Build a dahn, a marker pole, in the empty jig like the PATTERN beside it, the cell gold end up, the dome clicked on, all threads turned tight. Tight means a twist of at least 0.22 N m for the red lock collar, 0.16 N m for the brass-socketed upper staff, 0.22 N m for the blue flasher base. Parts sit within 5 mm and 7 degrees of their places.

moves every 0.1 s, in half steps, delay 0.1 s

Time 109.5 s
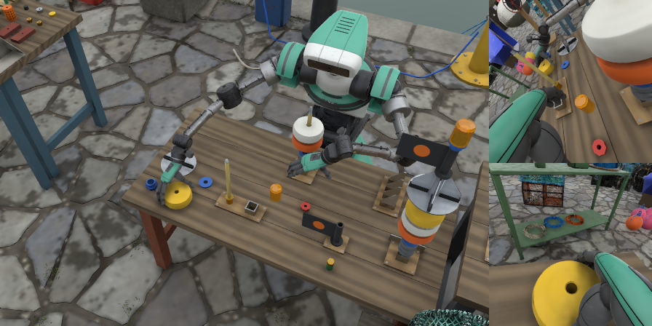C549 R421873531527588460417500444096t515475616i521615619m504615620r487616617l472610598e474833636 L552835524500600500596500473096t515525616i521382616m504381618r488381614l473387596e645821540

Rt500504503i501500500m500495503r500493503l500494504
Rt500505503i500501499m500496503r500494503l500494504
R500500500t500499500m500496503
Rt500503501i500497502m500499500r500497502l500501500
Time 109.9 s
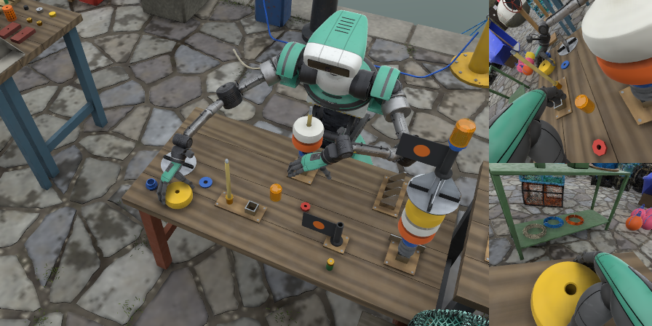C549 R421873531527588460417500444096t515478618i521613620m504611623r487609620l472604603e474832636 L552835524500600500596500473096t515525616i521382616m504381618r488381614l473387596e645821540

Rt500511503i500493503m500497499l500502499
Rt500519505i500489504m500495499r500499500
Rt499519505i499488504m500493501
Rt498516504i499487504m500491502r501495501
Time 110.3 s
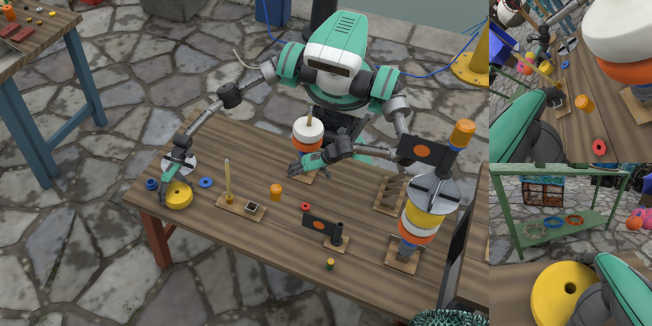C549 R421873531527588460417500444096t516482620i521613620m504611623r487607622l472604603e474833636 L552835524500600500596500473096t515525616i521382616m504381618r488381614l473387596e645821540

Rt497514503r501495501
Rt496514503
Rr501495502
R500496500
R503476501
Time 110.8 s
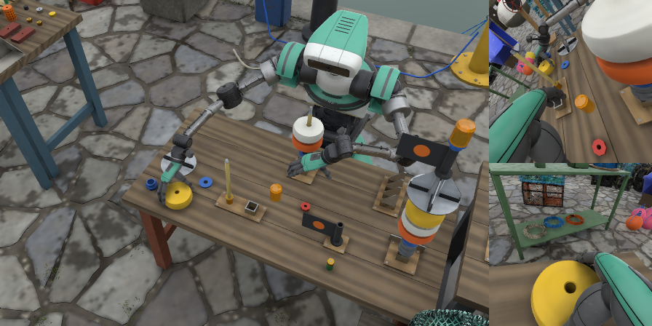C549 R421872531527588460417501444096t517483620i521612620m504611623r487607621l472604602e474832636 L552835524500600500596500473096t515525616i521382616m504381618r488381614l473387596e645821540

R508452503498496501500t495514502i500487504m501491501
R527426509498486501500e485478528
R550414520500478500500e480476541
R566410526500472500500e482478545
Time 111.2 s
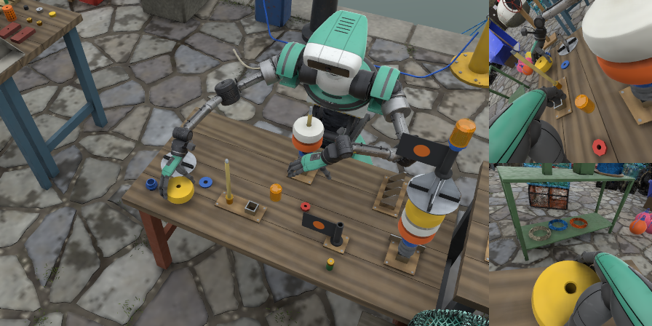C549 R427859533530588462422500437096t515484621i522612620m504612623r487608622l472604602e471829641 L552835524500600500596500473096t515525616i521382616m504381618r488381614l473387596e645821540

R574410528500468500500t496512502m501489502r501493501e484480541
R577410529499468498500e488478535
R579412530499468498500
R580410532499468498500
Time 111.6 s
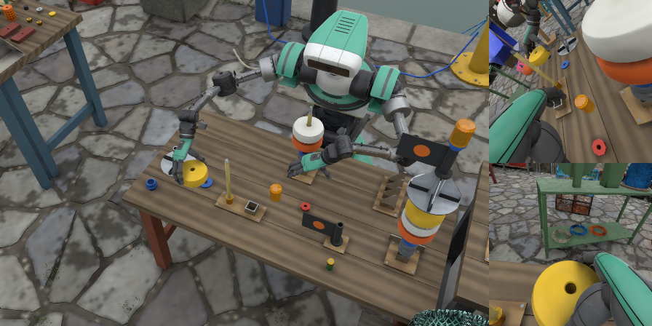C549 R444840539538588470438500421096t515483620i522612620m504611623r487607621l472604602e468824649 L552835524500600500596500473096t515525616i521382616m504381618r488381614l473387596e645820540

R580414532500470500500t497512502r501495501
R582416531500470500500
R585416532499472498500
R587418533501474497500
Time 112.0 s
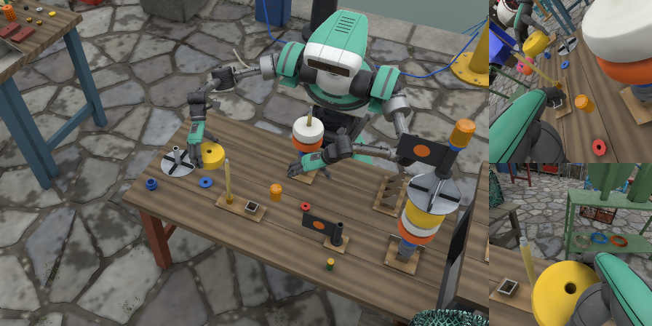C549 R462823546543588479456499410096t514483620i522612620m504611623r488608621l472604602e467820652 L552835524500600500596500473096t515525616i521382616m504381618r488381614l473387596e645821540

R587418533502476499500t498511502i498487504
R591422531500476500500e497476495
R593424530499478498500
R595426529499480498500
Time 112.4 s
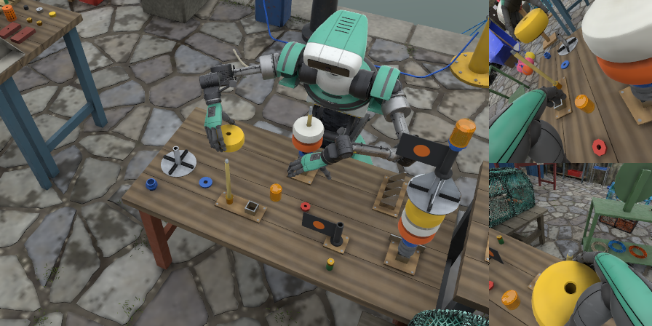C549 R479809552546588485470500405096t515483620i522612620m504611623r488607621l472604602e466817652 L552835524500600500596500473096t515525616i521382616m504381618r488381614l473387596e645821540

R596426529500480500500
R597428526502480499500
R597430521501480497500t499510502
R597430517499478498500
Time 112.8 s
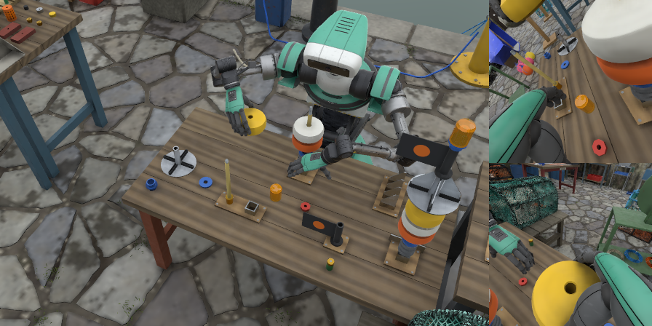C549 R499794558548588493484500401096t515483620i522612620m504611623r488607621l472604602e467812646 L552835524500600500596500473096t515525616i521382616m504381618r488381614l473387596e645821540

R596428515500478500500
R591430513500478500500
R583438511500480500500r500493502e523458451
R564452509500484500500
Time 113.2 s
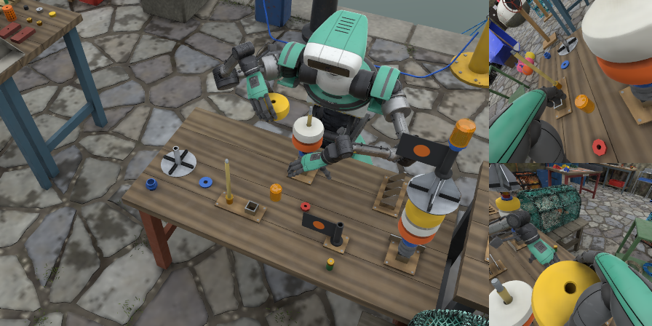C549 R522778562548588501502500400096t516483620i522612620m504611623r487607621l472604602e472803631 L552835524500600500596500473096t515525616i521382616m504381618r488381614l473387596e645821540

R544466508499488498500
R521482503
hold
hold
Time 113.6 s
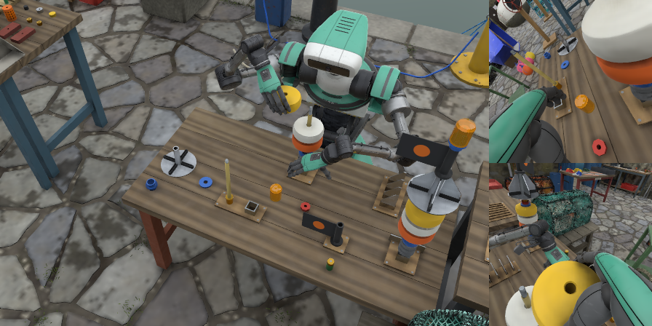C549 R528773563548587503507500400096t516483620i521612620m504611623r487607621l472604602e474799628 L552835524500600500596500473096t515525616i521382616m504381618r488381614l473387596e645821540

R520500504502500499500
R542502504
R554502505t496510502i498486504r502493502
R554502505502500499500
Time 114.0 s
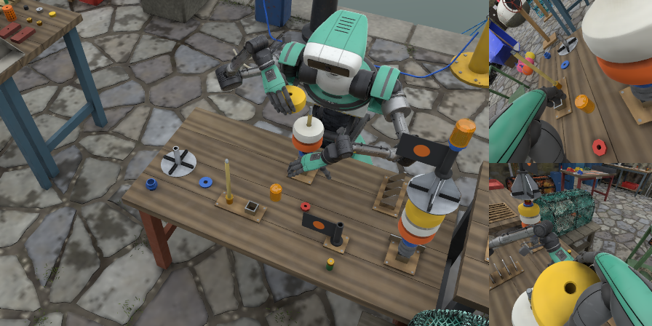C549 R533774563549587504507501400096t516483620i521612620m504611623r487607621l472604602e475799626 L552835524500600500596500473096t515525616i521382616m504381618r488381614l473387596e645821540

R555504507
R555504507502500499500
R555504507502500499500
R552504506502500499500
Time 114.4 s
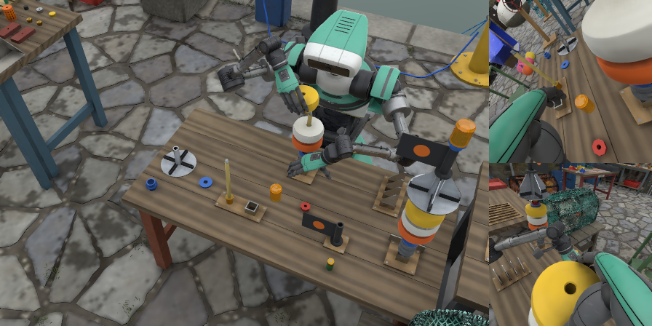C549 R545775564549587505507502400096t516482620i521611620m504611623r487606622l472604602e477798622 L552835524500600500596500473096t515525616i521382616m504381618r488381614l473387596e645821540

R539508503
R524514504
R510518502
R503522501
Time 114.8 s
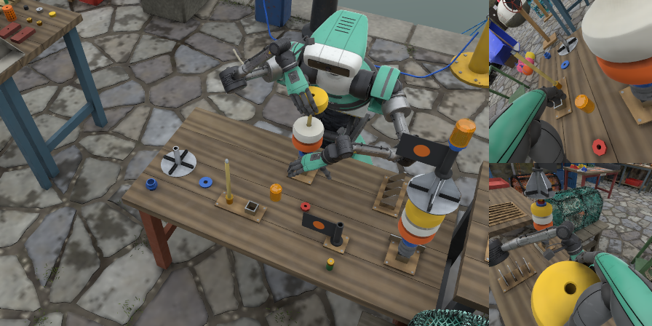C549 R552778565549587506507503400096t516482620i521611620m504611623r487606622l472604602e479798620 L552835524500600500596500473096t515525616i521382616m504381618r488381614l473387596e645821540

R500528500
R498536501e487520515
R498556501e482532522
R501572502
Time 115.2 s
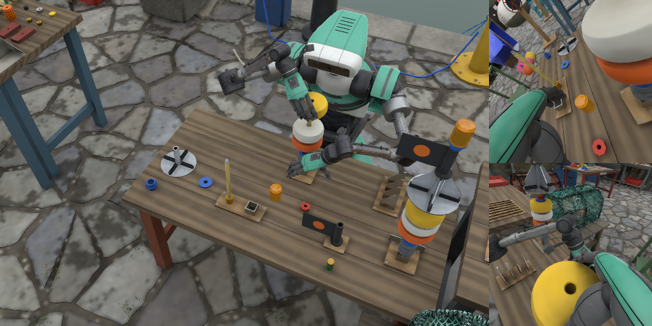C549 R552785565549587506507502400096t516482620i521611620m504611623r487606622l472604602e477802621 L552835524500600500596500473096t515525616i521382616m504381618r488381614l473387596e645821540

R501572502
R501558502
R501542502
R500530500t497509502i499490504m501493502r501495502
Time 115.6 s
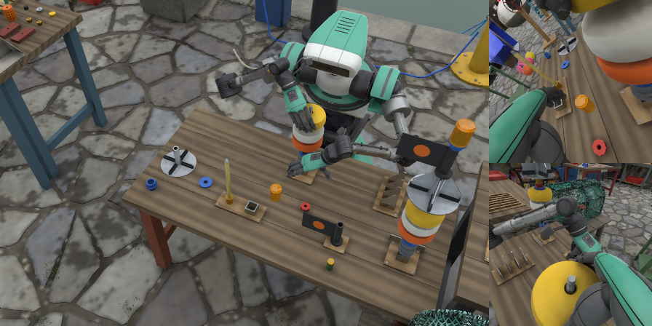C549 R553800565549587506507503400096t516482620i521611621m504611623r487606622l472604602e474812627 L552835524500600500596500473096t515525616i521382616m504381618r488381614l473387596e645821540

Rt499503501i500497502m500497501r500498501
Rt500499500i500500499m500501500r500501500
Rt500499499i500501499m500501499r500501499l500501499
Rt500498498i500501498m500502498r500502498l500502498
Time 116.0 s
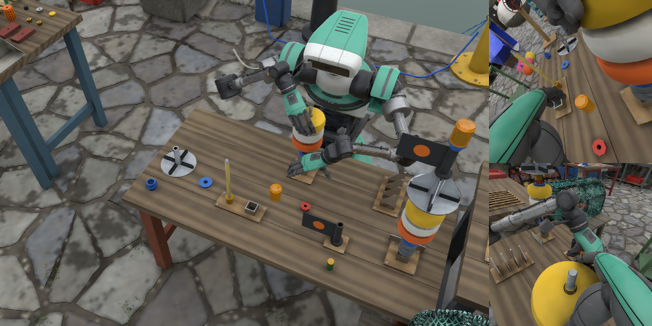C549 R552802565549587506507503400096t516481620i522613620m504612623r487608622l472604602e473813628 L552835524500600500596500473096t515525616i521382616m504381618r488381614l473387596e645821540

Rt500498498i499502498m500502498r500502498l500504497
Rt500496497i499506496m500506495r500507496l500507496
Rt499495497m500506496r500510494l500511492
R496496502t499497498i500504498
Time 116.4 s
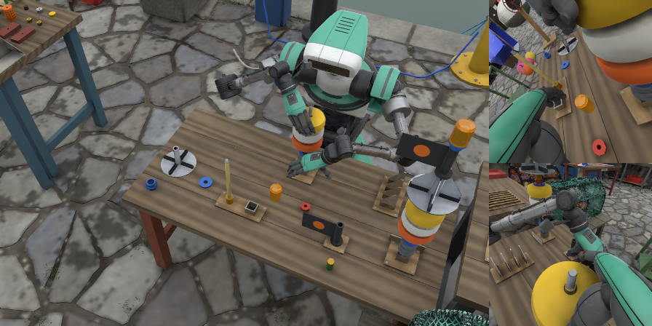C549 R552802565549587506507503400096t516476617i521618616m504617618r487614617l472609599e473813627 L552835524500600500596500473096t515525616i521382616m504381618r488381614l473387596e645821540

R479488499t498494496i500506496m500506496r500509494l499510491
R459480498t500499500i500499501m500497502r500496502l500497503
R437486498500502500500t500510506i500492506m500491506r500489507l500490508
R420500495500506500500i500488508m500488508l500489508
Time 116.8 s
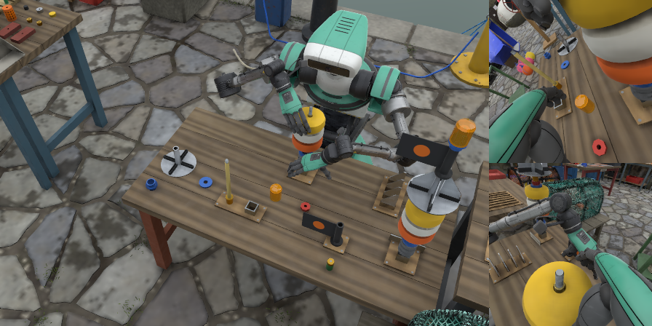C549 R546799565549587506507503400096t515473615i521620615m504619618r487618615l472614595e473812629 L552835524500600500596500473096t515525616i521382616m504381618r488381614l473387596e645821540

R410528493500510500500t500511506i500487508m500488506r500488505l500490506
R407554492501512502500t500506503i500487506m500488503r500488502l500491505e478524573
R405566493499514503500t500509503i500487503m500488501r500489501l500494504
R404568491499514503500t500512503i500489502m500494501r500495500
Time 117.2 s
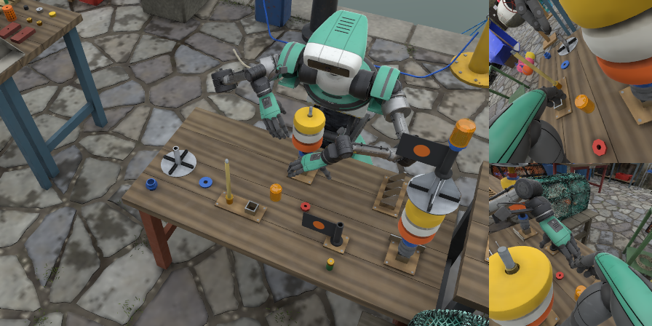C549 R527807563549587502500503400096t515485622i521605625m504603625r487601622l472600604e468816641 L552835524500600500596500473096t515525616i521382616m504381618r488381614l473387596e645821540

R404566491499514503500i500495500m500495500r500497500l500498501
R405566493499516503500t501500500i500501500m500499500
R403566494499516503500t500508502i500494501m500495500
R405568493499514503500t500501500i500499500m500499500
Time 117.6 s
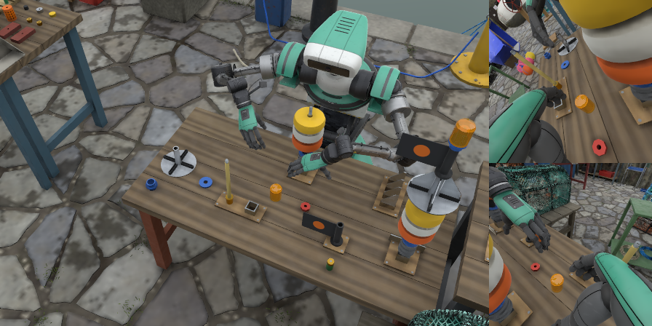C549 R503823561548588495487502401087t515495625i521597626m504597625r487597622l472596607e466821660 L552835524500600500596500473096t515525616i521382616m504381618r488381614l473387596e645821540

R404568491501514502500t500511501i500495500m500497500l500502499
R404566491501516502500t500516501i500493501m500497500
R405566493499516503500t500497499i500502500m500501500e502498528
R405566493499514503500t500493498e502500521
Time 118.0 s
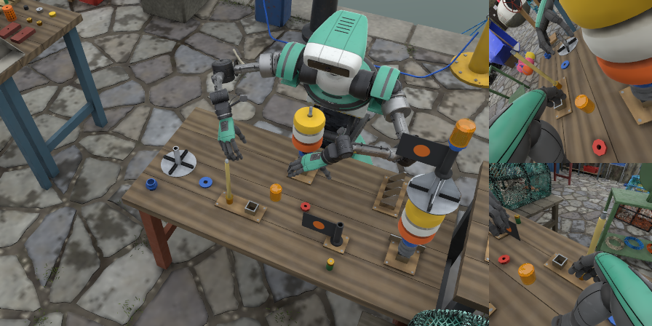C549 R482838559546588490476502403069t515508626i521590627m504594625r487597622l473596607e467822667 L552835524500600500596500473096t515525616i521382616m504381618r488381614l473387596e645821540

R405566493499514503500t500489498i500506499
R407568492499516503500
R407566492499516503500
R407566492499514503500
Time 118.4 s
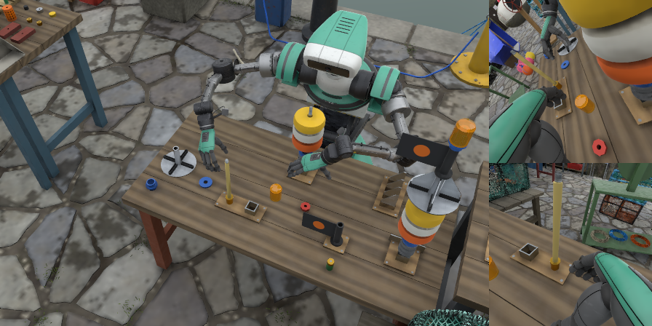C549 R461853557544589485466501406084t515497624i521596626m504596625r487597622l473596607e467825668 L552835524500600500596500473096t515525616i521382616m504381618r488381614l473387596e645821540

R412562492499514503500
R423556493501512502500
R442542495501510502500
R460528495
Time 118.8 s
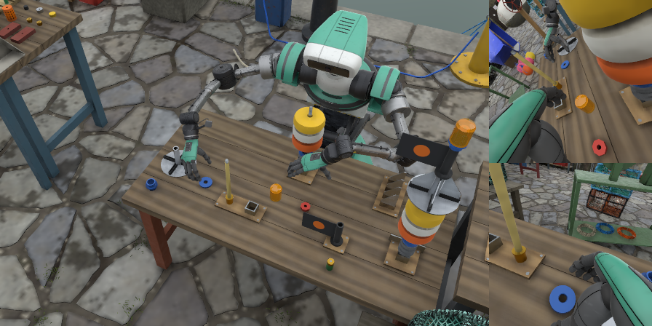C549 R446864555542589482459501409084t515497624i521596626m504596625r487597622l473596607e468828664 L552835524500600500596500473096t515525616i521382616m504381618r488381614l473387596e645821540

R479514499499504503500
hold
hold
R500498500
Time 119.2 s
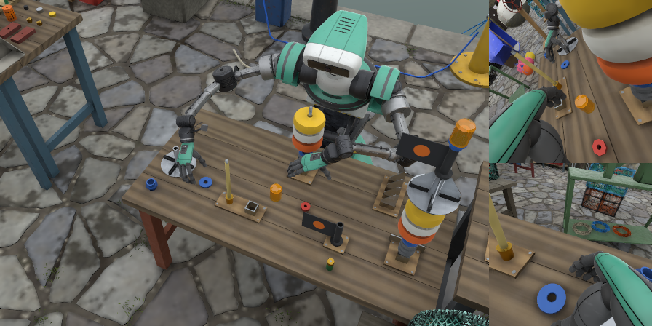C549 R442867555541589481457500410084t515497624i521596626m504596625r487597622l473596607e468830662 L552835524500600500596500473096t515525616i521382616m504381618r488381614l473387596e645821540

hold
Rt500499500i499502500m500494499r500499500
Rt500496500i498505499m500473492r500482498l500494502
Rt500493500i496507499m501453471r501454481l504466501
Rt500492499i495507499m502456455r502446456l507445480
Rr503464450l505452456
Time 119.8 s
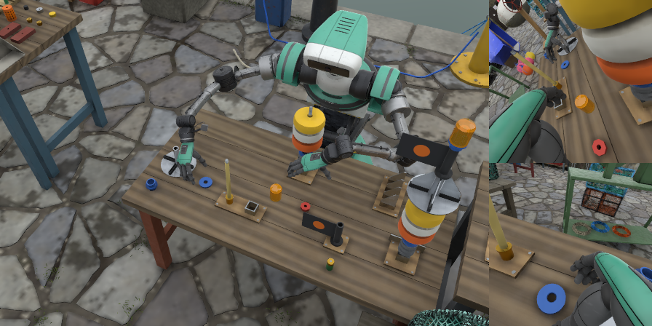C549 R442867555541589481456500410077t515493624i519601625m504568616r487576618l474585610e468830662 L552835524500600500596500473096t515525616i521382616m504381618r488381614l473387596e645821540

Ri498502499r501488464l502477454
Rm500498493r501499485l500498474
Rm500500495r500500495l500502490
Rt500502501i500497501l501501496
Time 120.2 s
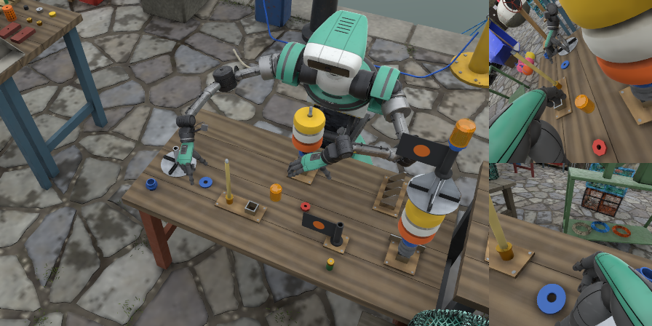C549 R442867555541589481456500410071t515488623i515604624m506543578r490540568l478538563e468830662 L552835524500600500596500473096t515525616i521382616m504381618r488381614l473387596e645821540

R502502499t500508501i500492501
R505506497t500511501i500488501
R505508497t500513501i500490500
R505506497
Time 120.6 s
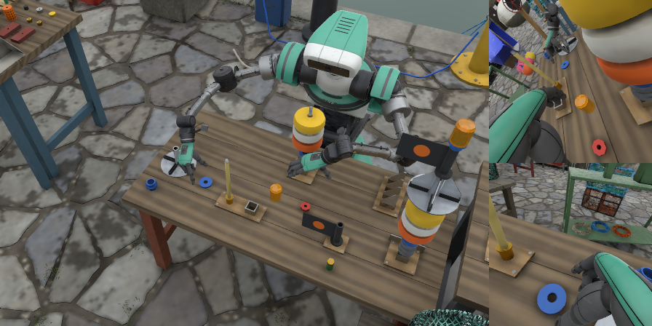C549 R442868555541589481456500410061t515493624i515596627m506544575r490540566l479539560e468830662 L552835524500600500596500473096t515525616i521382616m504381618r488381614l473387596e645821540

R504506500t500505499i500496494
R506508499499500498500t500501497
R505506497t500501498i500497495
R505506497t500504494
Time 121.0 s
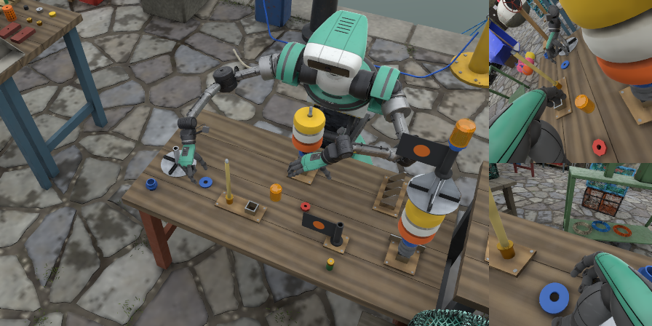C549 R443870554541589480456500410046t515504624i515587621m506544575r490540566l479539560e469831662 L552835524500600500596500473096t515525616i521382616m504381618r488381614l473387596e645821540

R504508498t500504500i500497500m500500499l500500499
R505508497t500499500i500500499
R505506497t500501498i500501500
R508508498t499500496i500502499
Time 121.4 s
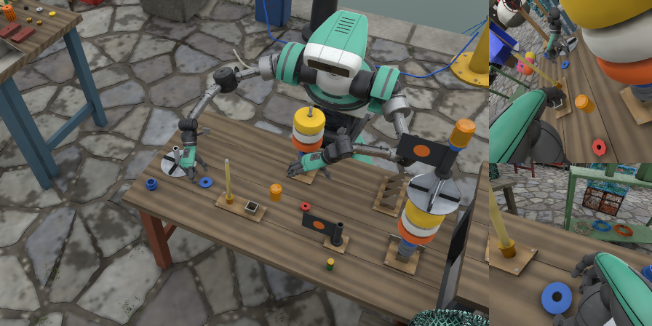C549 R444871553541589480456500410043t515506623i515585620m506544574r490540566l479539559e469832662 L552835524500600500596500473096t515525616i521382616m504381618r488381614l473387596e645821540

R513514496
R520522490t500500498m500500501
R520528490
R514530493
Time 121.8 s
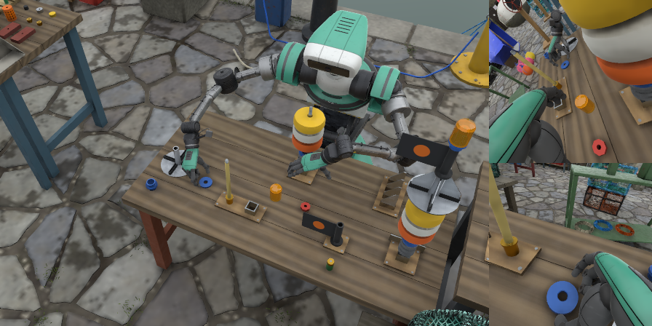C549 R447874552541589480457500410043t514507619i515587619m506544574r490540566l479539559e469833662 L552835524500600500596500473096t515525616i521382616m504381618r488381614l473387596e645821540

R508528498e502502499
R503524501t500502497i500497496
R503526501t499505492i500495492
R502526499t499506492i500494492
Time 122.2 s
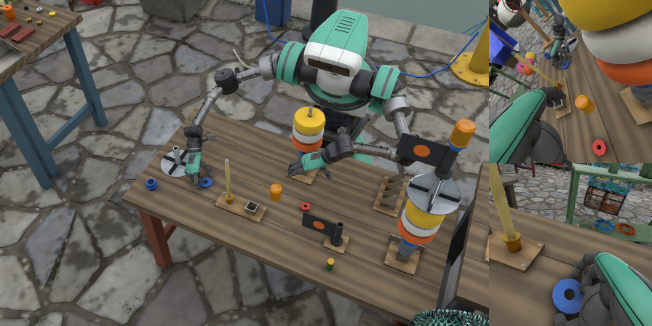C549 R449878551541589480456500410042t517508616i516585617m506544575r490540566l479539559e470834661 L552834524500600500596500473096t515525616i521382616m504381618r488381614l473387596e645821540

R500522500t498506493i500494493
Rt498506495i500494496
R499512503t498503499i499498500
Ri500496500m500500499
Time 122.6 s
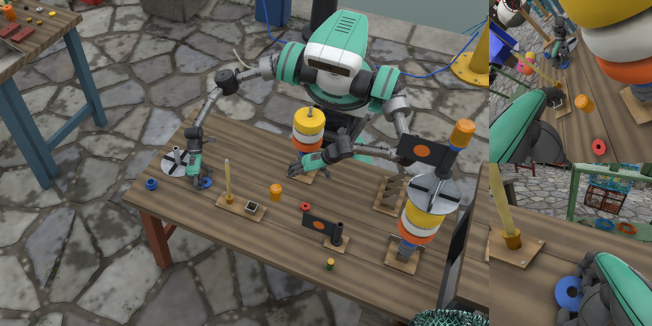C549 R449880551541589480457500410033t518514608i516580608m506544575r490540566l479539559e470835661 L552835524500600500596500473096t515525616i521382616m504381618r488381614l473387596e645821540

Rt498504501i500494500m500500497r500500497l501501498
Rt498506501i500493499
Rt499506500i501493498m500500497r500500497l501501497
Rm500500497r500500497
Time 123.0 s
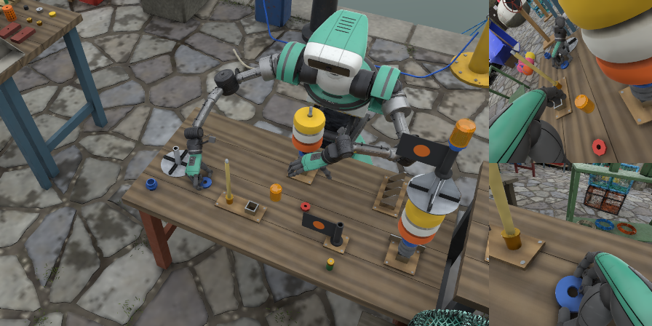C549 R449880551541589480456500410032t518514608i516579608m506544572r490540564l479540557e470835661 L552835524500600500596500473096t515525616i521382616m504381618r488381614l473387596e645821540

R501506502t498506499m500500497r500500497l500500498
R504484503m500500497r500500497l500500498
R508456503500498500500
R529426504498494501500m500500497r500501497l500501498
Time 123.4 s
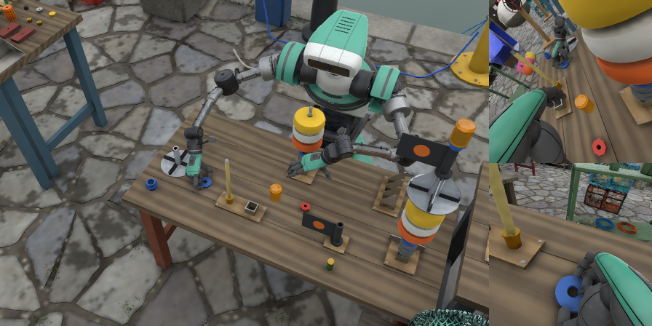C549 R449880551541589481457501410032t517514608i516579608m506544569r490540561l479540555e470834661 L552835524500600500596500473096t515525616i521382616m504381618r488381614l473387596e645821540

R555414509500490500500
R571412510500488500500m500500497r500501497l500501498
R578412509500486500500
R580414510500486500500m501501497r500501498l500501498
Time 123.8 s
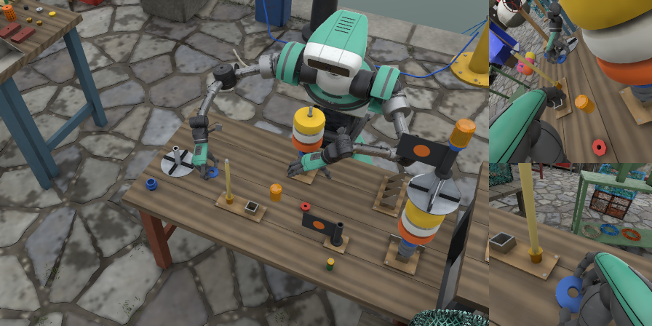C549 R459863553542589483462500408032t516515608i516579608m506544566r490541558l478541553e468829665 L552835524500600500596500473096t515525616i521382616m504381618r488381614l473387596e645821540

R581412511500486500500
R581412511501486497500
R581412511501486497500t501506499r500502499e495480489
R581414511500484500500
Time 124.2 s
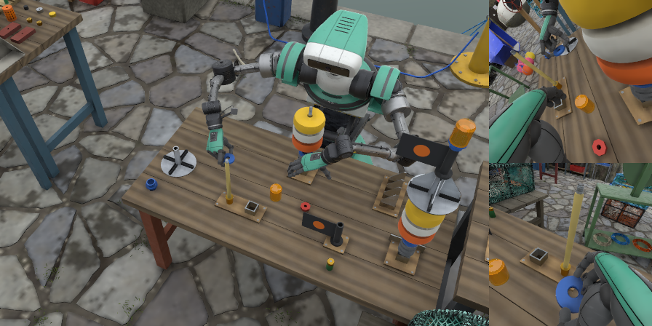C549 R477844555543589487471500404032t516515608i516579608m507545563r490542556l478542551e467824666 L552835524500600500596500473096t515525616i521382616m504381618r488381614l473387596e645821540

R581412511500484500500
R580412510501486497500
R582412509501486497500
R583412511500486500500
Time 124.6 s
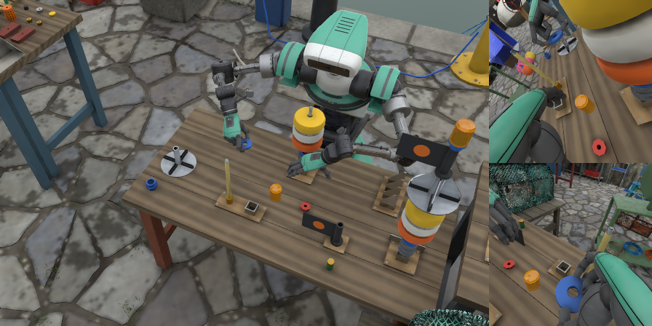C549 R495826558545589492482500402032t517514608i516579608m507545563r490543556l478542551e466821661 L552835524500600500596500473096t515525616i521382616m504381618r488381614l473387596e645821540

R581414511500486500500
R581414511500486500500
R580414510500486500500e510466433
R583414511499484498500e514458433
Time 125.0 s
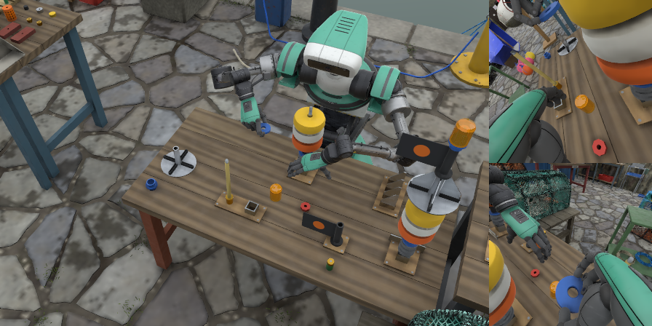C549 R514805560545589497493500400032t517514608i516579608m507545563r490543556l478542551e467815644 L552835524500600500596500473096t515525616i521382616m504381618r488381614l473387596e645821540

R581414511499486498500
R577420511502486499500
R569428509502488499500
R553444508500492500500
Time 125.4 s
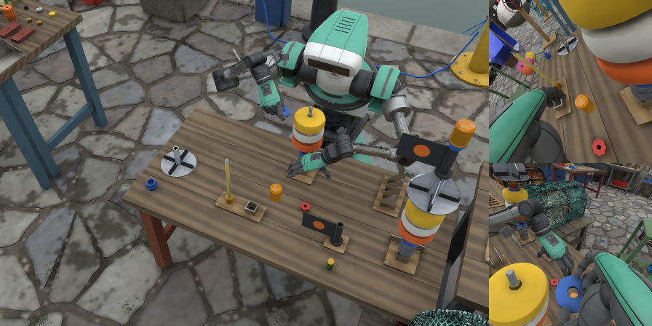C549 R531787563545589502504501400032t517514608i516579608m507545563r490543556l478542551e472805630 L552835524500600500596500473096t515525616i521382616m504381618r488381614l473387596e645820540

R537462507500494500500
R517480503499496498500
R504492500
hold
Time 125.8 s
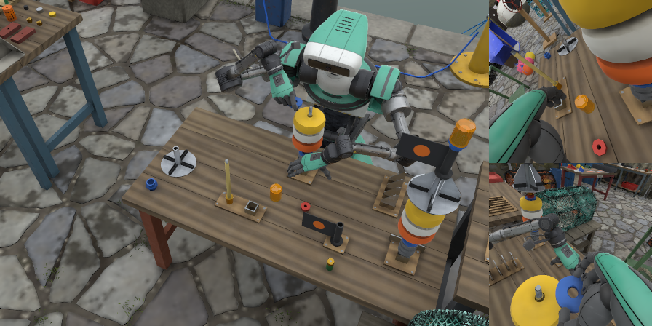C549 R538780564545589504507500400032t517514608i516579608m507545563r490543556l478542551e475802626 L552835524500600500596500473096t515525616i521382616m504381618r488381614l473387596e645820540

hold
R520504504
R540508505503500501500
R552512506504500500500
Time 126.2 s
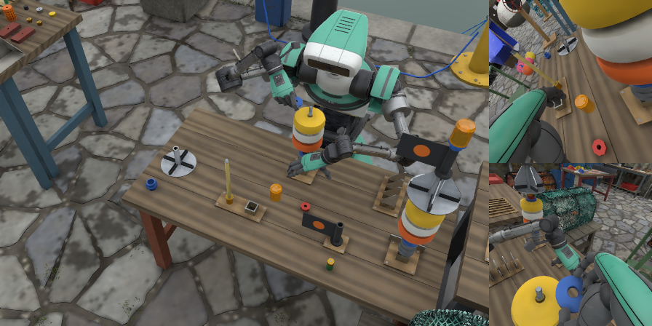C549 R539780564546589503507500400032t517514608i516579608m507545563r490543556l478542551e475802625 L552835524500600500596500473096t515525616i521382616m504381618r488381614l473387596e645820540

R554512505
R547512506502500499500
R541512507502500499500t501507499i500494499
R524516504
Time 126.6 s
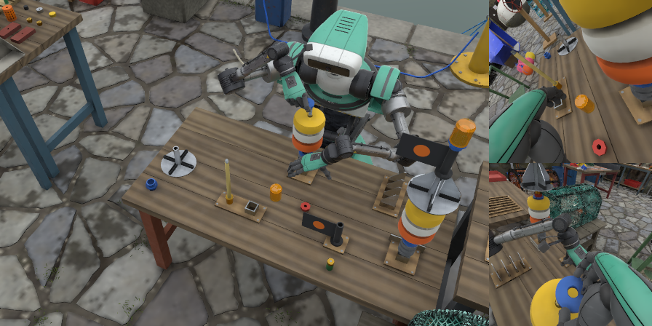C549 R550783565546589506507502400032t517514608i516579608m507545563r490543556l478542551e478801621 L552835524500600500596500473096t515525616i521382616m504381618r488381614l473387596e645820540

R512520501
R503522501
R501522502
R500522500e492508511
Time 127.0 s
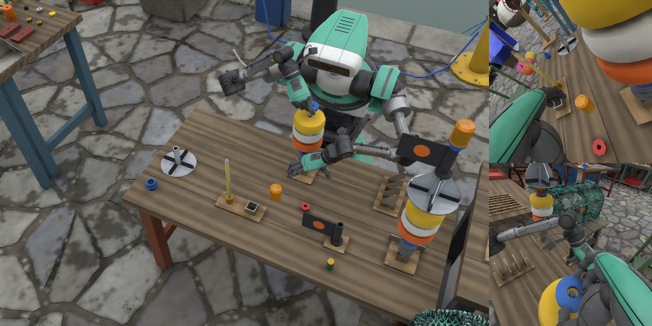C549 R554788565546589506507503400032t517514608i516579608m507545563r490543556l478542551e477804621 L552835524500600500596500473096t515525616i521382616m504381618r488381614l473387596e645821540

R500526500
R498526501
R499526503
R501526502
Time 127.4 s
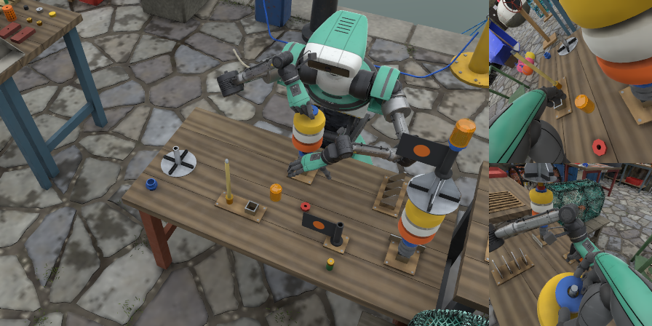C549 R554794565546589506507503400032t517514608i516579608m507545563r490543556l478542551e476806623 L552835524500600500596500473096t515525616i521382616m504381618r488381614l473387596e645821540

R500524500t500505499i500496499
R500514500t500502500i500498500
R500502500t500499501i500500501
R501496502t500498502i500501503
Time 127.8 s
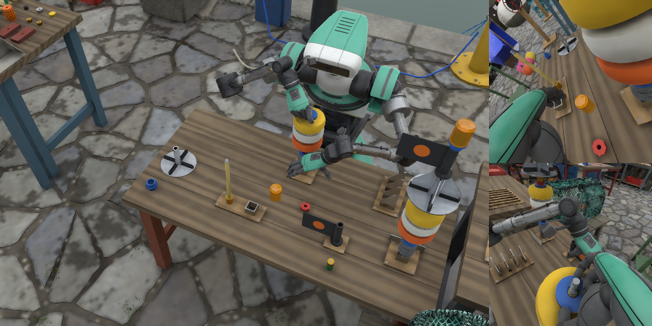C549 R554798565546589506507503400033t517514608i516579608m507545563r490543556l478542551e475808624 L552835524500600500596500473096t515525616i521382616m504381618r488381614l473387596e645821540

R500494500t499498502i499502504
R500494500t499497505i499503505
Rt500497505i499504505
Ri499504505
